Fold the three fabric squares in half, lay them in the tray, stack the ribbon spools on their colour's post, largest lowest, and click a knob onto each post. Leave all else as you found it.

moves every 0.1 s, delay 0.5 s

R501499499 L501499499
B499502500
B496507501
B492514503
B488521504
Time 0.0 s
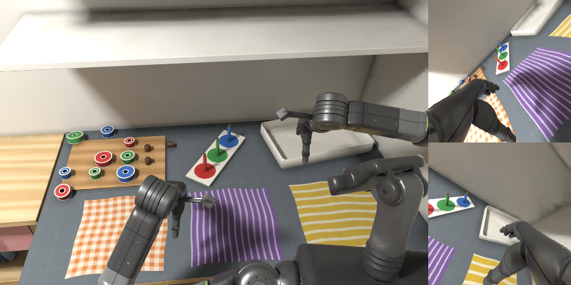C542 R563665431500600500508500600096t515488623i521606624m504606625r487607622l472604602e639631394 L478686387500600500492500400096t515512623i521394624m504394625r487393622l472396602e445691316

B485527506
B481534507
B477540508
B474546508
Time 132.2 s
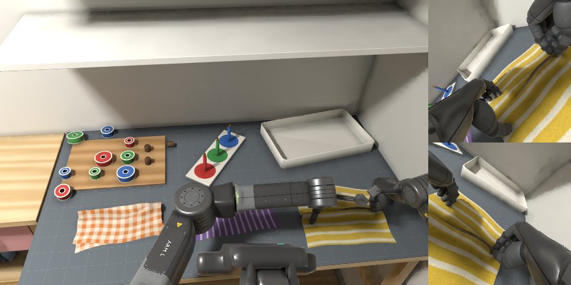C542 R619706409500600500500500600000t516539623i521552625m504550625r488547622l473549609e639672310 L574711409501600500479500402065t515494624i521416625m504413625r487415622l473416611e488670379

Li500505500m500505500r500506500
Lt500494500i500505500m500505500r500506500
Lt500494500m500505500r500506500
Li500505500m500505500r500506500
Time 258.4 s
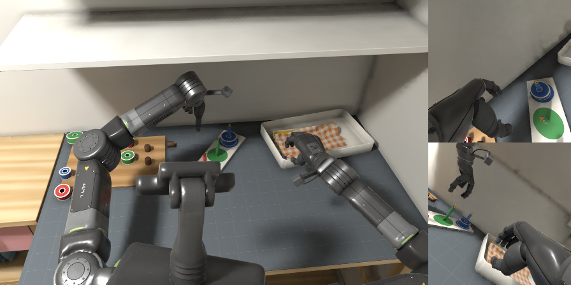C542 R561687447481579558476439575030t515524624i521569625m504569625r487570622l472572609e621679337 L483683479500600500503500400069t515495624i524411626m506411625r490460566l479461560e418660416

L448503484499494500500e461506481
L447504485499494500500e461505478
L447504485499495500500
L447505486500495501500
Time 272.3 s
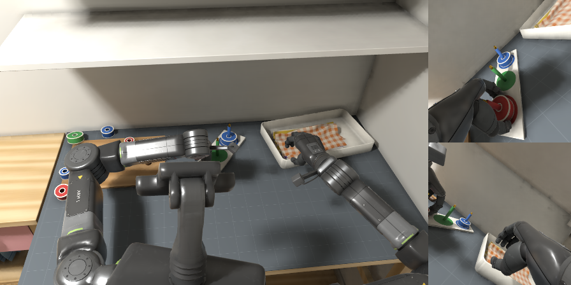C542 R561687447481579558476439575030t515524624i521569625m504569625r487570622l472572609e621679337 L494708450500600500496500400055t515489624i525420626m506419626r490458556l478458551e414672416

Lm500500499r500500502l501500502
L499495499m500504500r500500502
L499490499m500504501r500500502l500500502
L499482499m500503501r500500502l500500501
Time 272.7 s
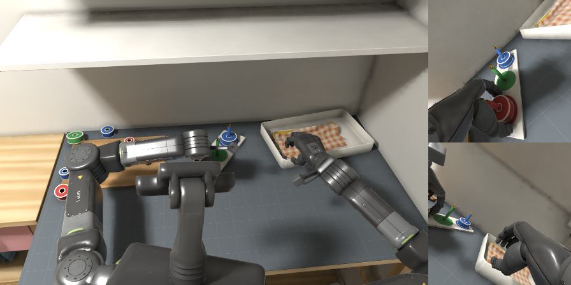C542 R561687447481579558476439575030t515524624i521569625m504569625r487570622l472572609e621679337 L494708450500600500496500400071t515496624i524411626m506408625r490460562l478461556e414672416

L499476499
L499470499
L499468499e503481499
L499468499
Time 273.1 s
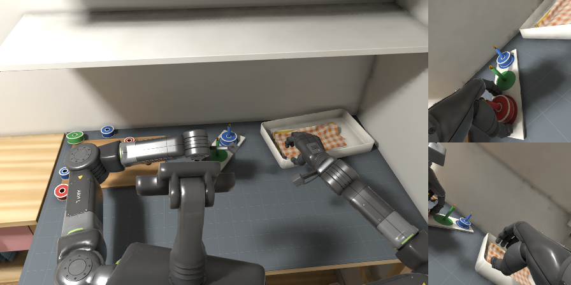C542 R561688447481579558476439575030t515524624i521569625m504569625r487570622l472572609e621679337 L494707450500600500496500400072t515496624i524410626m506408625r490460564l479461559e414672416

L498468499
L499471500
L499478499
L499487499
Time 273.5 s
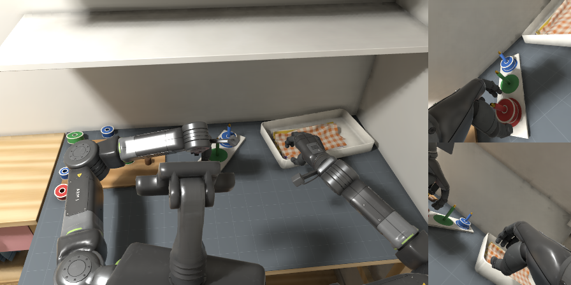C542 R561687447481579558476439575030t515524624i521569625m504569625r487570622l472572609e621679337 L494698450500600500496500400071t515496624i524410626m506410625r490460566l479461559e415667416

L499494499
hold
hold
hold
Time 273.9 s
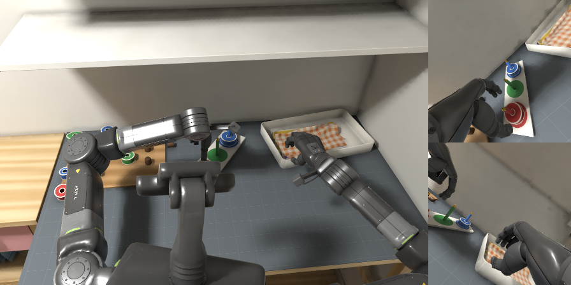C542 R561687447481579558476439575030t515524624i521569625m504569625r487570622l472572609e621679337 L494687450500600500496500400071t515496624i524410626m506410625r490460566l479461559e416661416

L490497499501502500500
L479496500501504501500
L463494501500507502500
L454494501500509502500
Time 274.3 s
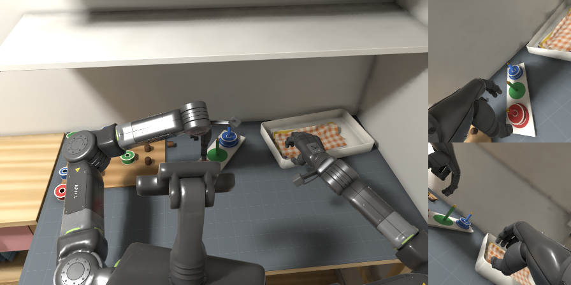C542 R561687447481579558476439575030t515524624i521569625m504569625r487570622l472572609e621679337 L494685450500600500496500400071t515496624i524410626m506410625r490460566l479461559e417660416

L448494502500511502500e452505483
L448495503500511502500
L447496505500512503500
L448497505501513503500
L448499506501514503500
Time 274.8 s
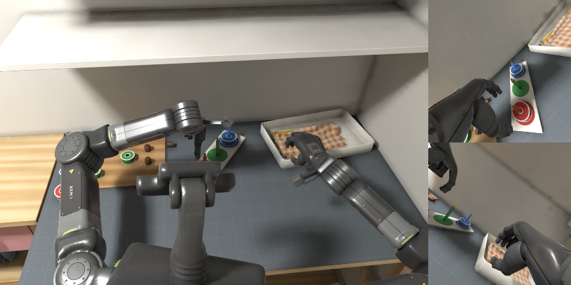C542 R561687447481579558476439575030t515524624i521569625m504569625r487570622l472572609e621679337 L485684450498600500489500401071t515496624i524410626m506410625r490460566l479461559e406662413

L448500507502514503500
L448500508502515503500e466508472
L449501509502516502500
L450501510502516502500
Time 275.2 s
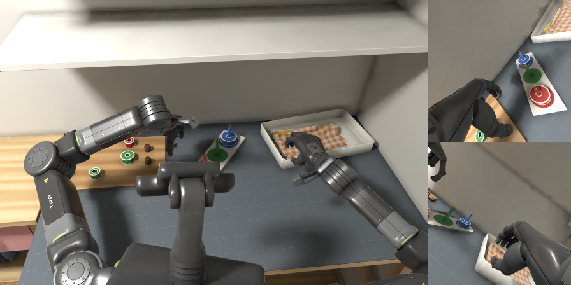C542 R561687447481579558476439575030t515524624i521569625m504569625r487570622l472572609e621680337 L465683452495600501474500403071t515496624i524410626m506410625r490460566l479461559e388664405

L449502511503516502500
L450503512503517503500
L450503513503517503500
L451504514503517503500
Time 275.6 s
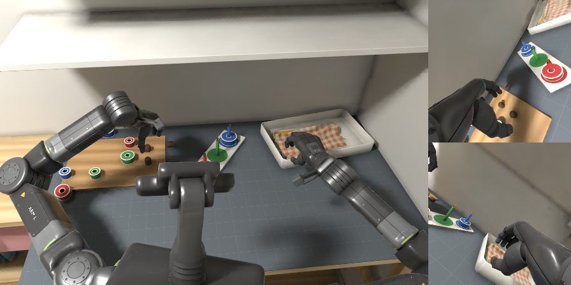C542 R561687447481579558476439575030t515524624i521569625m504569625r487570622l472572609e621679337 L446683455492600505456501410071t515496624i524410626m506410625r490460566l479461559e375668394

L451503515503517504500
L452504516503517504500
L453505517502516504500e500499500
L453507519502515504500
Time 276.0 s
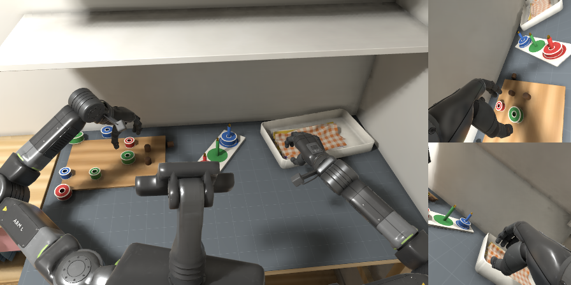C542 R561687447481579558476439575030t515524624i521569625m504569625r487570622l472572609e621679337 L427684460491599510438502422071t515496624i524410626m506410625r490460566l479461559e367672386

L454507520502514505500
L456510522502514505500
L459514523502513506500
L460517525502512506500
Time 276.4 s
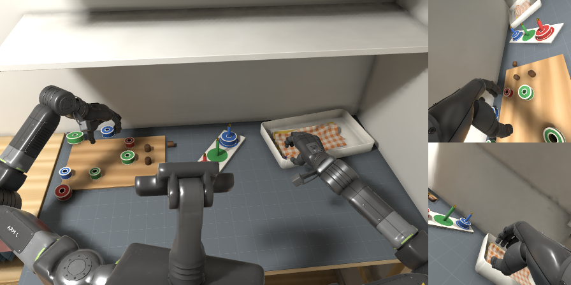C542 R561687447481579558476439575030t515524624i521569625m504569625r487570622l472572609e621679337 L408686467490598515422502437071t515496624i524410626m506410625r490460566l479461559e365673383

L463518525502511506500
L471514521502509504500
L480510514502506503500
L490504507501503502500
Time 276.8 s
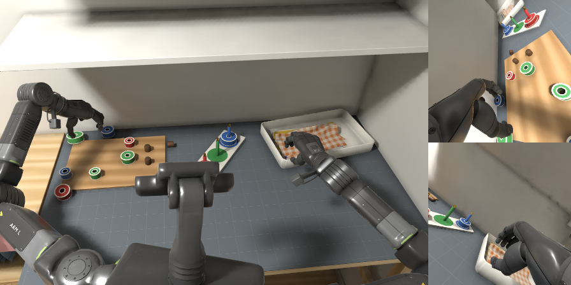C542 R561687447481579558476439575030t515524624i521569625m504569625r487570622l472572609e621679337 L391690475488597519412499453071t515496624i524410626m506410625r490460566l479461559e369673388

hold
hold
hold
hold
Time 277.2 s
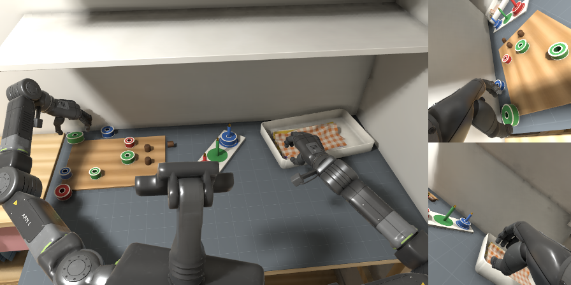C542 R561687447481579558476439575030t515524624i521569625m504569625r487570622l472572609e621679337 L378696484486596523407494465071t515496624i524410626m506410625r490460566l479461559e378670397

hold
L501498498
L502498498
hold
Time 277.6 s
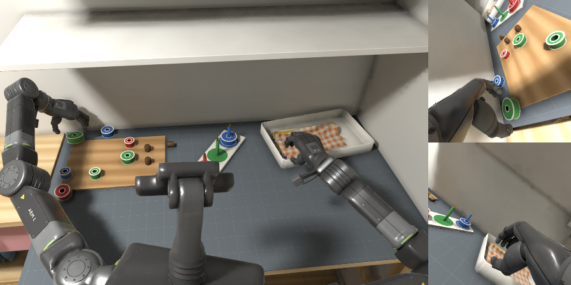C542 R561687447481579558476439575030t515524624i521569625m504569625r487570622l472572609e621679337 L376697486485596524406493466071t515496624i524410626m506410625r490460566l479461559e379670399

hold
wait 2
L501500500
L501502501
L501504502
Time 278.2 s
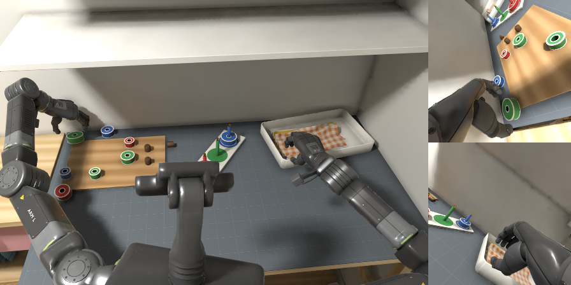C542 R561687447481579558476439575030t515524624i521569625m504569625r487570622l472572609e621679337 L376697486485596524406493466071t515496624i524410626m506410625r490460566l479461559e379670398

L500505502
L500505502
L500504501
L500504501
L500504501
L501505501
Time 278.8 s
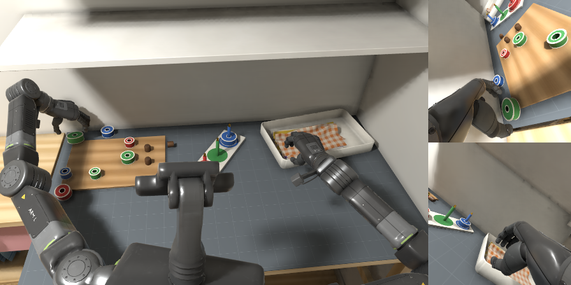C542 R561687447481579558476439575030t515524624i521569625m504569625r487570622l472572609e621679337 L376699487485596524406493466071t515496624i524410626m506410625r490460566l479461559e380670399

L501505500
L501505500
L500505499
L500505499
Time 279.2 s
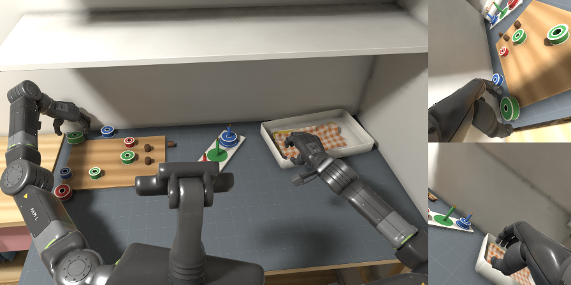C542 R561687447481579558476439575030t515524624i521569625m504569625r487570622l472572609e621679337 L376701488485596524406493466071t515496624i524410626m506410625r490460566l479461559e381670400

L501505499
L501504499
L501505499
L500505499
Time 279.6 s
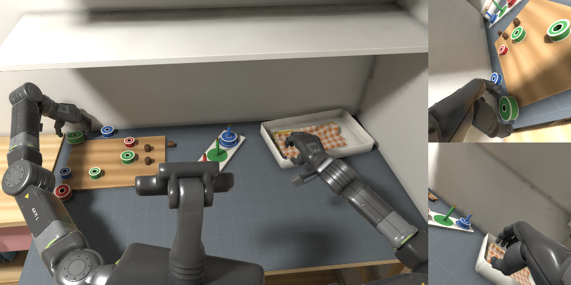C542 R561687447481579558476439575030t515524624i521569625m504569625r487570622l472572609e621679337 L376704488485596524406493466071t515496624i524410626m506410625r490460566l479461559e381672401

L500505499
L500503498
L501501498
hold
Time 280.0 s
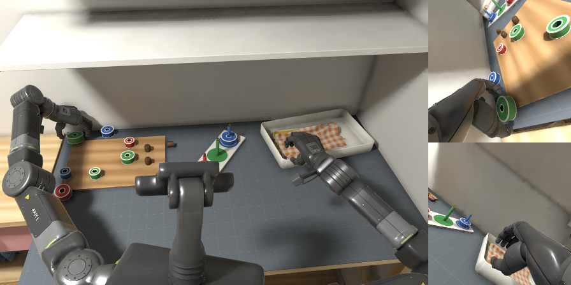C542 R561687447481579558476439575030t515524624i521569625m504569625r487570622l472572609e621679337 L376706488485596524406493466071t515496624i524410626m506410625r490460566l479461559e381673400

hold
Lt500495500i500504500m500505500
hold
Lt500495500i500504500m500505500
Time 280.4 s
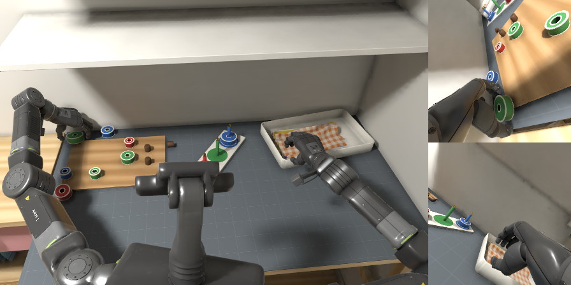C542 R561687447481579558476439575030t515524624i521569625m504569625r487570622l472572609e621679337 L376708488484596524406493466071t515496624i524410626m506410625r490460566l479461559e380674400

Lt500496500i500504500m500505500
Lt499496500i500505500m500505500
Lt499496500i500505500m500505500
Lt500496500i500505500m500505500
Lt500501500i500505500m500500499
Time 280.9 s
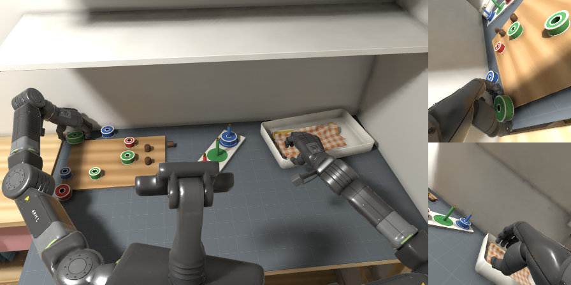C542 R561687447481579558476439575030t515524624i521569625m504569625r487570622l472572609e621679337 L376708488485596524406493466062t516491624i524414626m506415625r490460566l479461559e380674400

Lt500497500i500501500m500502500
Lt501489499i499503499m500504499r500500498l500500499
Lt501482498i499506499m500508498r500500497l501500497
Lt501482498i499508499m500509498r500500497
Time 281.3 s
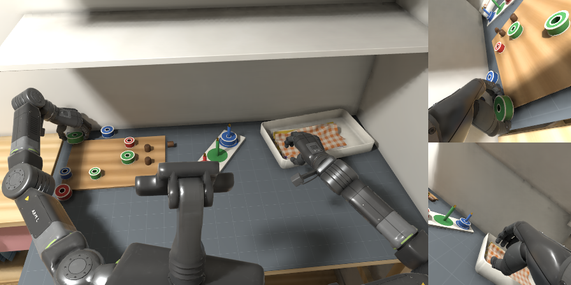C542 R561687447481579558476439575030t515524624i521569625m504569625r487570622l472572609e621679337 L376708488485596524406493466054t515489625i524420626m506420626r490460566l479461559e380674400

Lt501482498i499510499m500510498r500500497l501499497
Lr500500497
Lr500500497l500500498
Lr500500497l500500498
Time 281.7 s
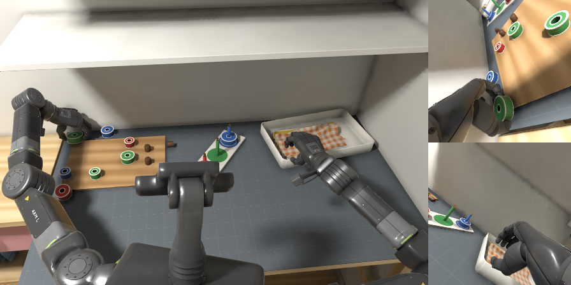C542 R561687447481579558476439575030t515524624i521569625m504569625r487570622l472572609e621679337 L376708488485596524406493466052t515487624i524420625m506421625r490460564l479461558e380674400

hold
Lt500481497r500499497l500499498
hold
L500497499
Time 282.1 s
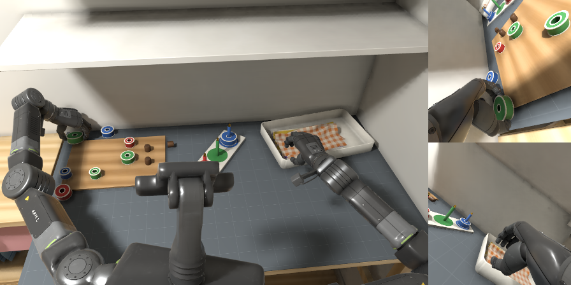C542 R561687447481579558476439575030t515524624i521569625m504569625r487570622l472572609e621679337 L376708488485596524406493466051t515487624i524421625m506422625r490460560l479460555e380674400

L501489497r500499499l500499499
L502479495
L506467491501500500500e493488493
L512461487502500500500r499499499l500500499
L525463483503499500500
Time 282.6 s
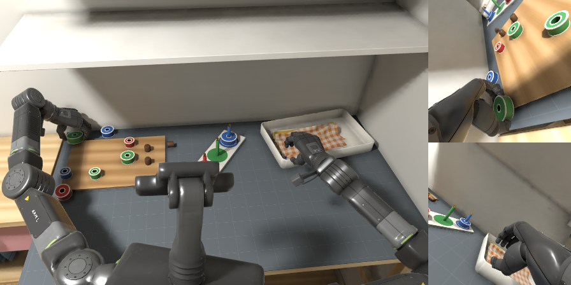C542 R561687447481579558476439575030t515524624i521569625m504569625r487570622l472572609e621679337 L376708488485596524406493466051t515487624i524421625m506422625r490459557l478459552e380674400

L536470482504497499500
L544478483505496499500
L547483485505497499500
L549486485505497499500
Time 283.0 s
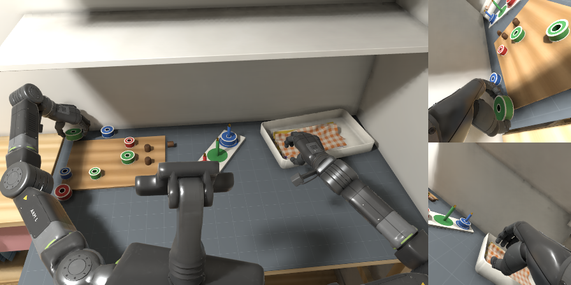C542 R561687447481579558476439575030t515524624i521569625m504569625r487570622l472572609e621680337 L377700487484596525406493466051t515487624i524421625m506422625r490458556l478458551e378671397

L549488486505497498500e494502493
L549490487505496499500e496498495
L549491488504497499500
L550492489503497499500
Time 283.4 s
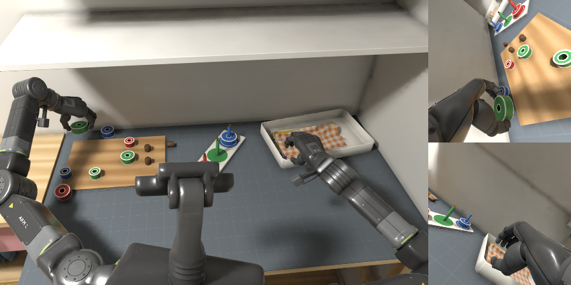C542 R561687447481579558476439575030t515524624i521569625m504569625r487570622l472572609e621680337 L390689481484594529407496462051t515487624i524421625m506422625r490458556l478458551e370673390

L551493491503497499500
L551494492502496500500
L552495492502496501500
L552495493502496501500
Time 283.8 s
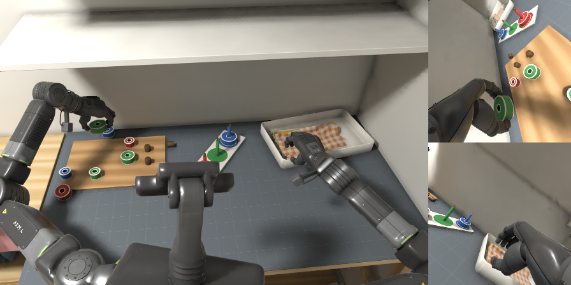C542 R561687447481579558476439575030t515524624i521569625m504569625r487570622l472572609e621680337 L409686476483592534409499458051t515487624i524421625m506422625r490458556l478458551e368672388

L551496493502496501500
L551496494502496502500e525490522
L551496494502496502500
L551496495502497502500
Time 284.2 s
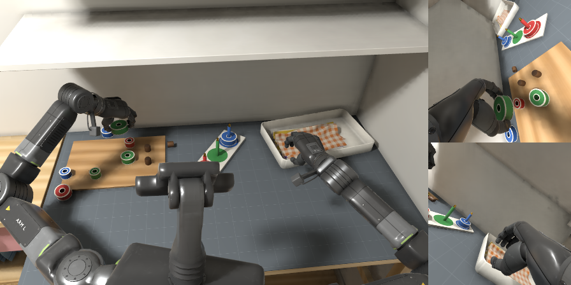C542 R561687447481579558476439575030t515524624i521569625m504569625r487570622l472572609e621680337 L428684473482591536411501454051t515487624i524421625m506422625r490458556l478458551e372672392

L551497495502497502500
L551498496502497502500
L551497496502496501500
L551498496501496501500
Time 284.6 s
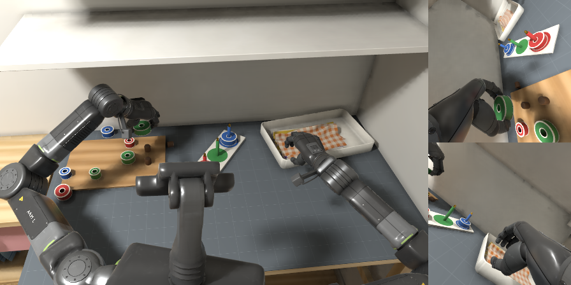C542 R561687447481579558476439575030t515524624i521569625m504569625r487570622l472572609e621679337 L447682471478590537414500449051t515487624i524421625m506422625r490458556l478458551e381669400

L551498496501497501500e542489517
L551500496500497501500
L550501497
L550504497500498500500
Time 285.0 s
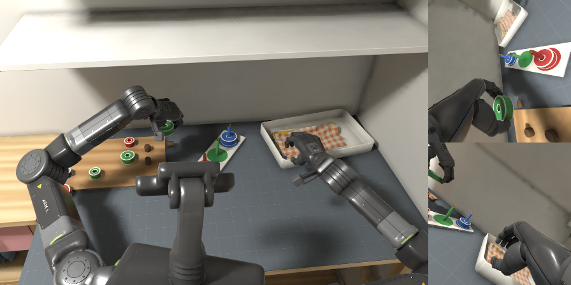C542 R561688447481579558476439575030t515524624i521569625m504569625r487570622l472572609e621679337 L466682469474588538416499446051t515487624i524421625m506422625r490458556l478458551e395666409

L547507498501498499500
L538507497501498499500
L526505498
L512501499
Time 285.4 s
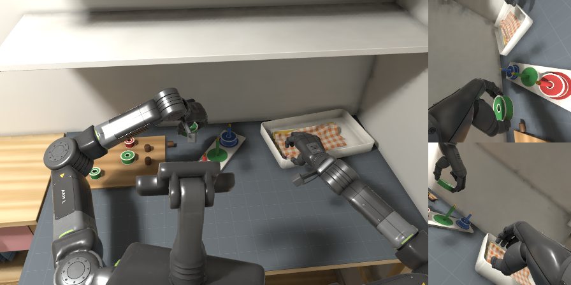C542 R561687447481579558476439575030t515524624i521569625m504569625r487570622l472572609e621679337 L486682468471588537419498442051t515487624i524421625m506422625r490458556l478458551e411663415

L504500499
hold
L499499499500500500500
hold
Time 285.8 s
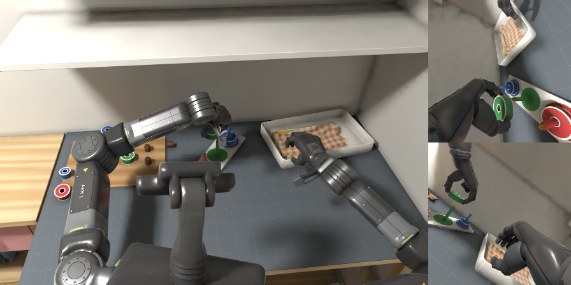C542 R561688447481579558476439575030t515524624i521569625m504569625r487570622l472572609e621679337 L503684467470588537420498439051t515487624i524421625m506422625r490458556l478458551e425663417

hold
L498500499
L498502500
L497504501
L497505501500499500500
L498505500
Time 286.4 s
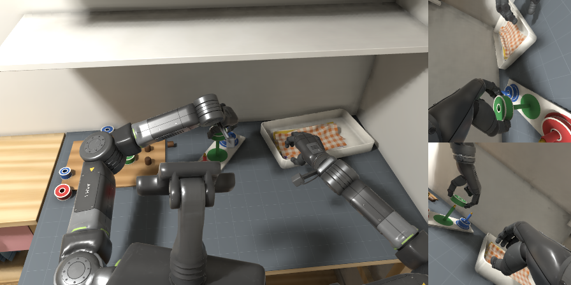C542 R561687447481579558476439575030t515524624i521569625m504569625r487570622l472572609e621679337 L505685467470588537421498439051t515487624i524421625m506422625r490458556l478458551e426663417

L499505499
L499505499e499501500
L498506499
L498505499
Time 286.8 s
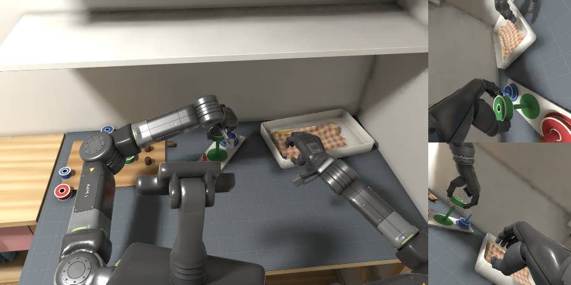C542 R561687447481579558476439575030t515524624i521569625m504569625r487570622l472572609e621679337 L504686468470588537421498439051t515487624i524421625m506422625r490458556l478458551e426664418

L499505499
L499505499
L499506499
L499506499
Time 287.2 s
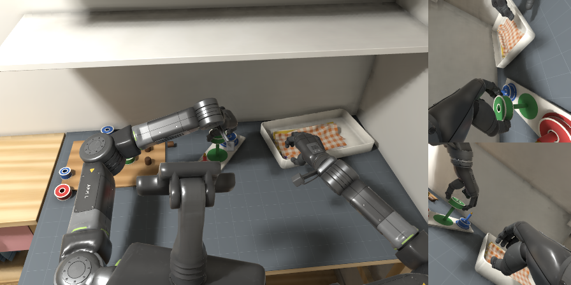C542 R561688447481579558476439575030t515524624i521569625m504569625r487570622l472572609e621679337 L504689468469588537421498439051t515487624i524421625m506422625r490458556l478458551e425664418

L499505499
L499505499
L499505499
L499506499
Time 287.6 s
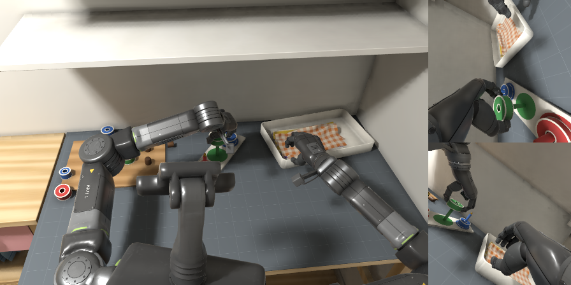C542 R561687447481579558476439575030t515524624i521569625m504569625r487570622l472572609e621679337 L504691468469588537421498439051t515487624i524421625m506422625r490458556l478458551e425665418

L499505500
L499505500
L499505499
L498505499
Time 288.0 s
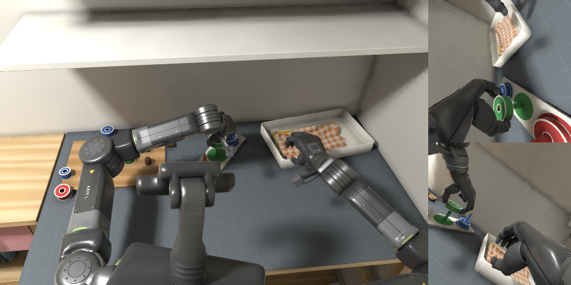C542 R561687447481579558476439575030t515524624i521569625m504569625r487570622l472572609e621679337 L504694468469588537421498439051t515487624i524421625m506422625r490458556l478458551e425667418

L498506499
L499505499
L499506499
L499505499
